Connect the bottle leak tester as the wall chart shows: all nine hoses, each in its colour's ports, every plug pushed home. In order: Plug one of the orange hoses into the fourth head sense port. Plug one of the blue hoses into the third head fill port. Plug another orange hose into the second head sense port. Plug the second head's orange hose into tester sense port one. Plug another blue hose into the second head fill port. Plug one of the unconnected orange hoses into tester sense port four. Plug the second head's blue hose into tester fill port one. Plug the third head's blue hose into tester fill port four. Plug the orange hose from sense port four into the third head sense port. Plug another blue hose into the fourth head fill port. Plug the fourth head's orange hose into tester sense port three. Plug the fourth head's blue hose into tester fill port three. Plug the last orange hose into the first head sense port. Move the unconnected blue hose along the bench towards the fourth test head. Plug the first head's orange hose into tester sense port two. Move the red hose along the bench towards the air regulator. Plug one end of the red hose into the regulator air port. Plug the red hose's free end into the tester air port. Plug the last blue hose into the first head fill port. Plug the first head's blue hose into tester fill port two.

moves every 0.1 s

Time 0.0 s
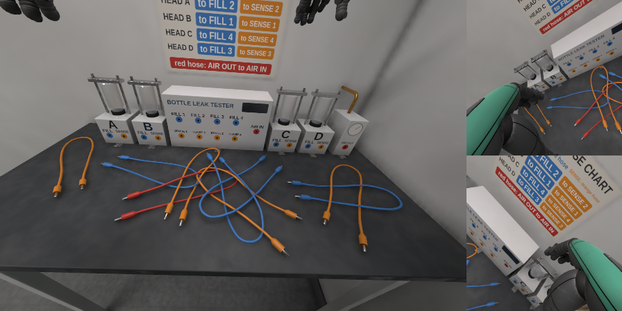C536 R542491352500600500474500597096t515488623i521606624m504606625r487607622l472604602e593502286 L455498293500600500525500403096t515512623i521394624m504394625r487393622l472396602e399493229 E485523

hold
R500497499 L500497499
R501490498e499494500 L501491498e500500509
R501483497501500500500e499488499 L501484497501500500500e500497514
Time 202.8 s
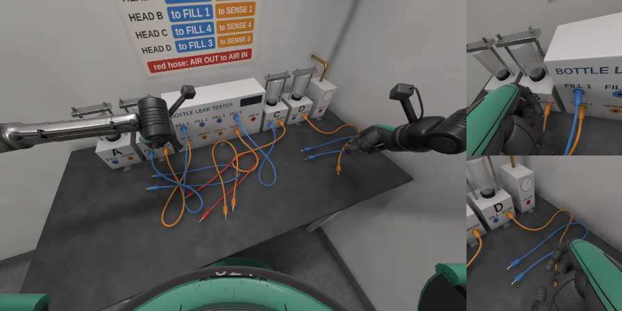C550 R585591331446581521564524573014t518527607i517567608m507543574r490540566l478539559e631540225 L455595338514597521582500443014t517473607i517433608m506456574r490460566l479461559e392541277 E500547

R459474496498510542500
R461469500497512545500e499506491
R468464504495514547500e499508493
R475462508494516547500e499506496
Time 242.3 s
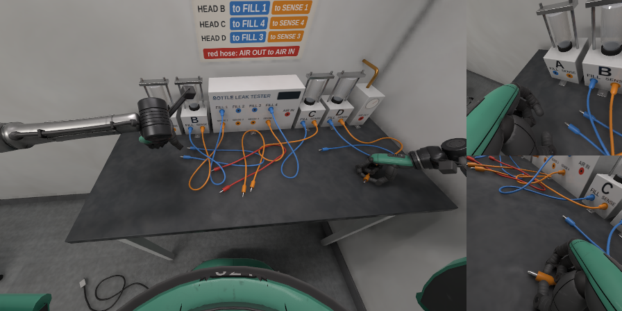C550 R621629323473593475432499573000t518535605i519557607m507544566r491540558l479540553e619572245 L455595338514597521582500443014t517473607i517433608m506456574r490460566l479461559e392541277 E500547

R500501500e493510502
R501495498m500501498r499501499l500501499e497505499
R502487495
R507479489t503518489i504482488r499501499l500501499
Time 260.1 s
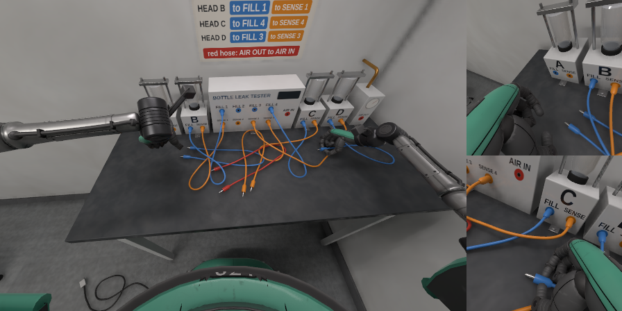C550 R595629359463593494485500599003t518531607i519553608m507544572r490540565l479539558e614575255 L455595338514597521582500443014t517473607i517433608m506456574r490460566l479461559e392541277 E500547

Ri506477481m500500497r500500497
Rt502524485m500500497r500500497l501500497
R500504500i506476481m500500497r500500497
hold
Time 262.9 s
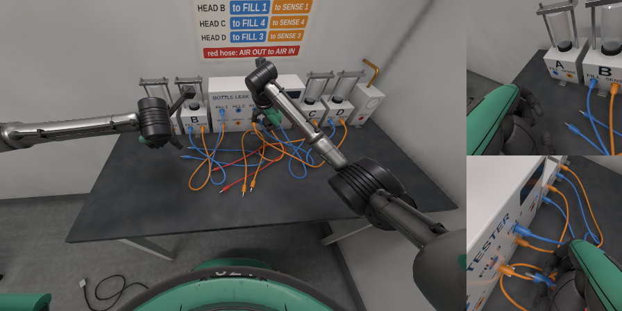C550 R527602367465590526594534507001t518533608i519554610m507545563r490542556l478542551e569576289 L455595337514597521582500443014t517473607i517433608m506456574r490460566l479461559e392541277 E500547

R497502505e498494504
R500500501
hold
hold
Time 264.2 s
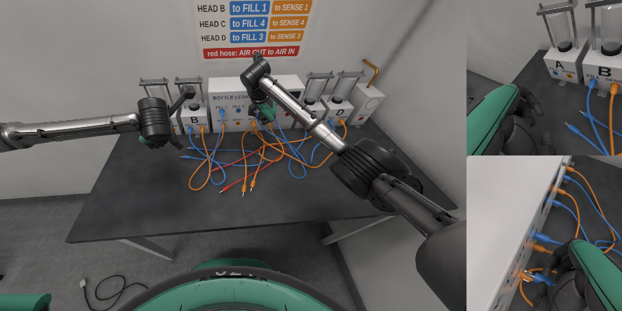C550 R525601377465588532594535504001t518533608i519554610m507545563r490542556l478542551e568568294 L455595338514597521582500443014t517473607i517433608m506456574r490460566l479461559e392541277 E500547

R499500508
R499499507
R500499506
R500499505
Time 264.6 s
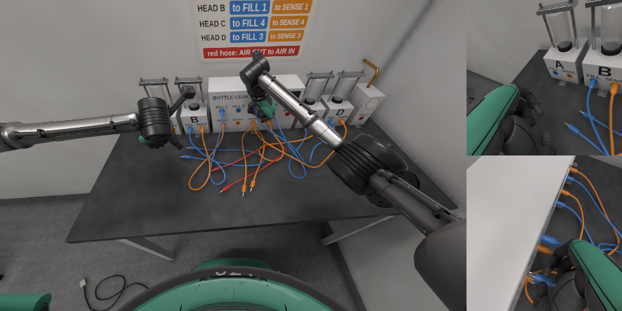C550 R524601380465588532594535505001t518533608i519554610m507545563r490542556l478542551e566566295 L455595337514597521582500443014t517473607i517433608m506456574r490460566l479461559e392541277 E500547

R500499503
hold
hold
R499500503
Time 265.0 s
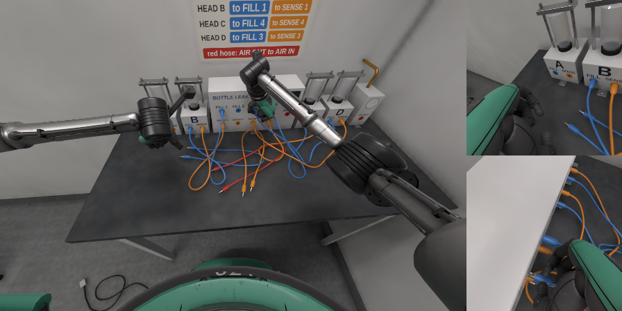C550 R524601380465588532594535505001t517533607i519555610m507545563r490542556l478542551e566566295 L455595338514597521582500443014t517473607i517433608m506456574r490460566l479461559e392541277 E500547

R499500505
R498499507
R498500507
R498499507
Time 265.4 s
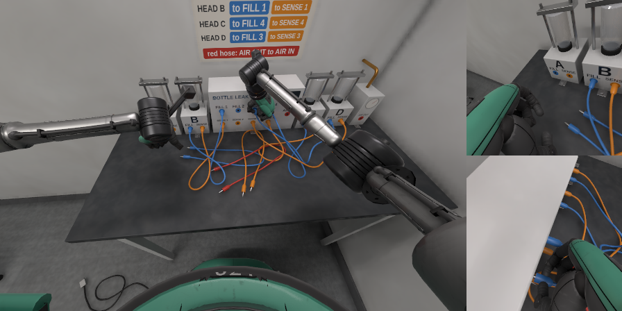C550 R524601382465588532594535504001t517534607i519555610m507545563r490542556l478542551e564565296 L455595338514597521582501443014t517473607i517433608m506456574r490460566l479461559e392541277 E500547

R498499508
R497499509
R497499509
R497500508
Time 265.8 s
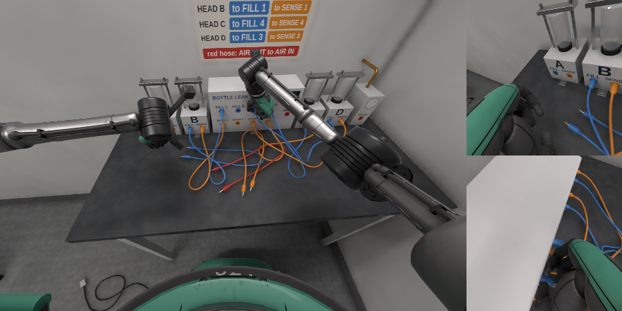C550 R524601384466588532594535504001t516534607i518555610m507545563r490542556l478542551e562564297 L455595338514597521582501443014t517473607i517433608m506456574r490460566l479461559e392541277 E500547

R497500506
R497500506501500500500t506523484r500501500
R498499506
R499499503
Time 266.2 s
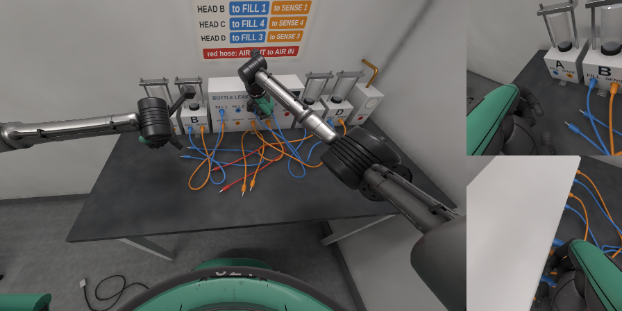C550 R524601384466588533594535504001t516534607i518555610m507545563r490543556l478542551e562564297 L455595338514597522582501443014t517473607i517433608m506456574r490460566l479461559e391541277 E500547

R500500500
R500500497
R501499496
hold
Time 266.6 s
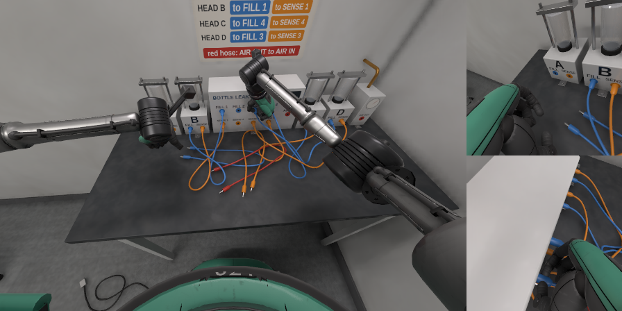C550 R524601382465588533594535504001t518534607i519555610m507545563r490543556l478542551e564565295 L455595337514597521582500443014t517473607i517433608m506456574r490460566l479461559e392541276 E500547

R500499497
hold
hold
R500499499t503518488i505478484 L508500496500507500500
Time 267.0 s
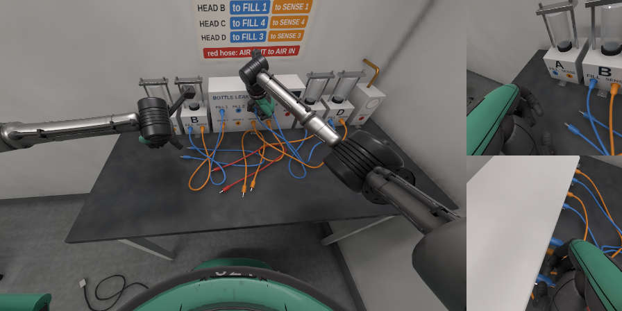C550 R524601382465588533594535505001t518534607i519555610m507545563r490543556l478542551e564565295 L455595337515597521581500442014t517473607i517433608m506456574r490460566l479461559e392541276 E500547

Rt501507497i502491496 L517500493501516499500
R500499499t500499500i500500501 L521501492501523499500
Rt500499500i500501500 L523501493501528499500
R500500500t500498499i499501498 L524502493501533499500
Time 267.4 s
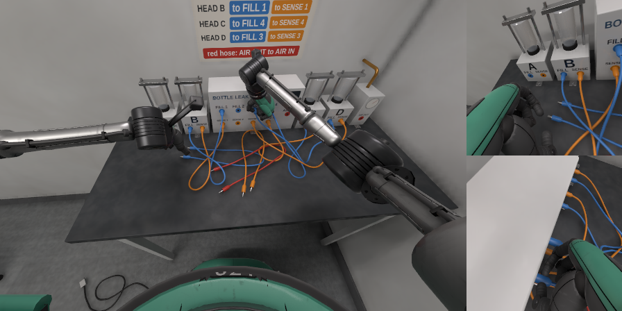C550 R524601382466588533594535504004t519532608i519557612m507545563r490543556l478542551e564565296 L463596335521596516560500420014t517473607i517433608m506456574r490460566l479461559e389541274 E500547

Rt500498499i500501498 L525503492501536498500e489496485
Rt500495499i499506498m500500502r500499501l500499501 L525503492501537497500e491495486
R500498499t499491499i498513498m500499506r500500503 L525503492501537497500
R501494494t498495499i498509498r500499504l501498505 L524504493500537498500
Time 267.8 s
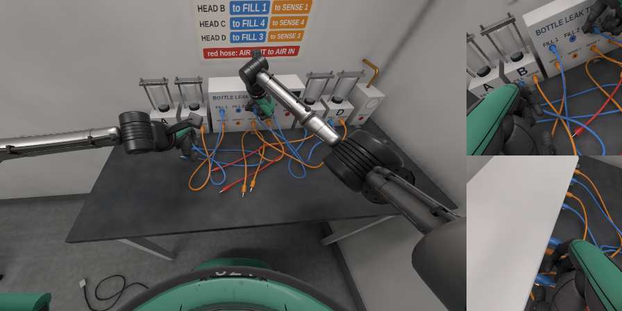C550 R524601382466588533594535504013t518526607i518564609m507544566r490542557l478541552e564565296 L474598331529596503511500401014t517473607i517433608m506456574r490460566l479461559e386540269 E500547

R502489487500499499500t499500500i499504499m499500506r500497505l501499504 L524506493500537498500
R503485481499496497500t500503500i500499500m499500505r500497504l501498504e520498498 L525506493500538497500
R504484475499492495500m500500504r500498503l500500504e525495498 L524506493499538497500
R507483470499485491500i500499500m500500503r500500502e528496496 L524506494499537498500
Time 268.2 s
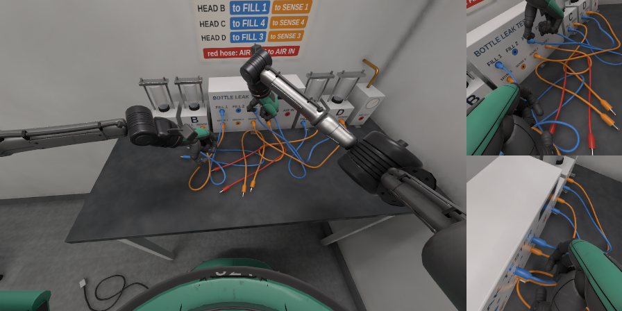C550 R526595373468590530595529513014t518526606i517567608m506544573r490539563l478539558e571565295 L486601327527595484450499413014t517473607i517433608m506456574r490460566l479461559e387540271 E500547

R508481468499480487500r500500502l500500502 L524507494499537498500
R509479469499479486500 L525509494499537498500
R510477473500479486500r500501501 L525509494499537498500
R510477477501480487500r500501501 L525511493499537498500
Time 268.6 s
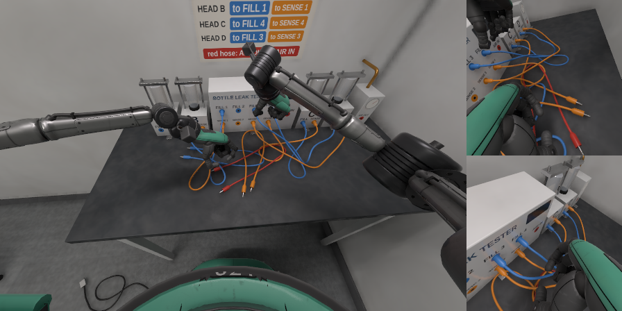C550 R530586360479595522590510542014t518527606i517567608m506544574r490540565l478539559e583563292 L496605324516594470412499452014t517473607i517433608m506456574r490460566l479461559e396542281 E500547

R509478481501483489500 L525513493498536498500
R509481484501487492500 L524515493498534499500e539517526
R508484486501492495500e516489497 L522515493499531499500e541514523
R505491491501496497500 L520517493500528500500e540514519
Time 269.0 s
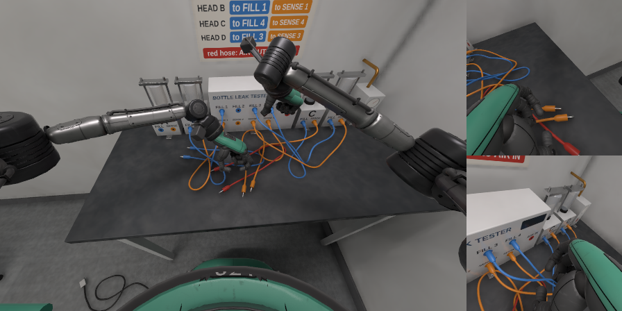C550 R534578353485597522583500556014t518527606i517567608m506544574r490540566l478539559e591559290 L506612320501593463400500499014t517473607i517433608m506456574r490460566l479461559e412550292 E500547

L518518494500523500500e537513514
R500500500 L515520495499515500500e529512509
L511519497500507500500e519509504
L506513498
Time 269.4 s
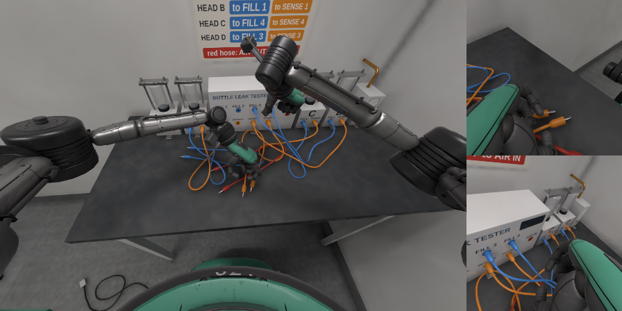C550 R534578353486597521583499557014t518527606i517567608m506544574r490540566l478539559e592558290 L511620318493592463402500518014t517473607i517433608m506456574r490460566l479461559e425555296 E500547

hold
L500500499
hold
L500500499t500497500i500503500
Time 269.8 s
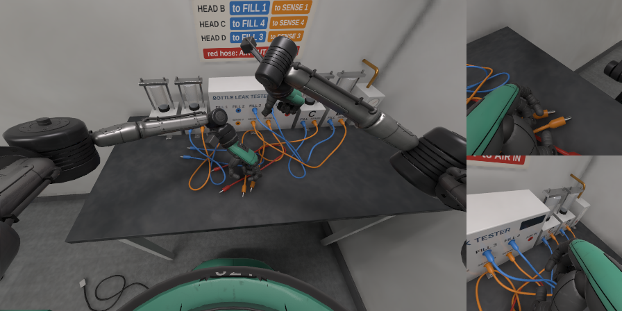C550 R534578353486597521583499556014t518527606i517567608m506544574r490540566l478539559e592558290 L512620318493593463402500518014t517473607i517433608m506456574r490460566l479461559e426556296 E500547

L500502494503500499500t501497499i501503499
L501506489505500499500t501490496i501509496m500500498r500500498l500500498
L501509488506500499500t500499499i500502499m500500501r500501500l500501500
L500511491506500499500t501494498i501506498m500500499r500500499l500500499
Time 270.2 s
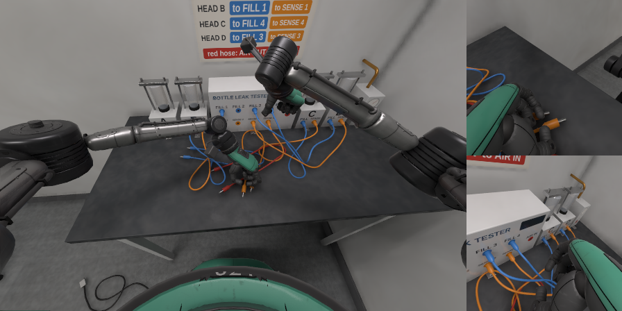C550 R534578353486597521582499557014t518527606i517567608m506544574r490540566l478539559e592558290 L512623315495595470402500518005t517467605i518439606m506456574r490460565l479461559e423556295 E500547

L500512494505500499500t500504502i499497502m500500501r500500501l500500501
L500511496i499497502
L500509498501500500500
L500507499
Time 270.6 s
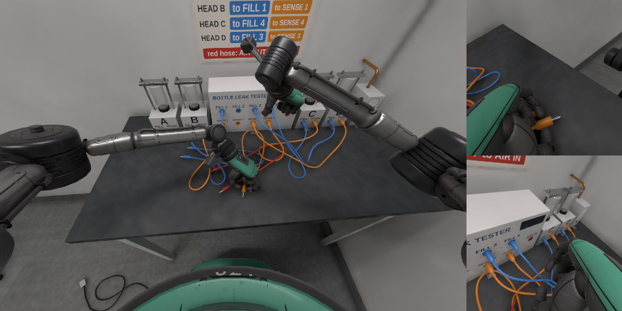C550 R534578353486597521583499556014t518527606i517567608m506544574r490540566l478539559e592558290 L512627313495596473402500518008t518470606i518437607m506456574r490460566l479461559e422558294 E500547

L500505499
Li500498502
Lt500495500i500503502
hold
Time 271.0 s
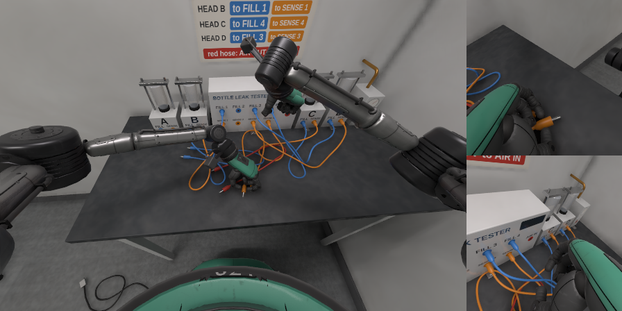C550 R534578353486597522583499556014t518527606i517567608m506544574r490540566l478539559e592558290 L512628313496596474402501518005t518468606i518439607m506456574r490460566l479461559e422558294 E500547

Li500504501
Lt500499500i500501501
Lt501494496i501506497m500500499r500500499l500500499
Lt502485491i503514492m500500497r500500497l501500497
